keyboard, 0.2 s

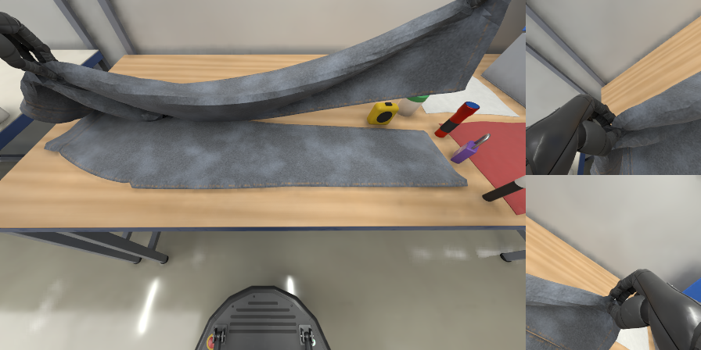R 354 76 394, 2 97 25, 7 -25 96, 0, tips 19 48 121, 21 61 126, 5 54 124, -13 51 122, -27 53 109. L -447 185 382, -1 98 21, 8 21 -97, 0, tips 17 -45 121, 20 -61 125, 4 -57 125, -13 -54 122, -27 -55 109. Base. Head 0 38. Camera 348, 0 83 56, 100 0 0

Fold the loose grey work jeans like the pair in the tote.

R> a3 f15 s4 q1 L> d1 f4 s2 e1
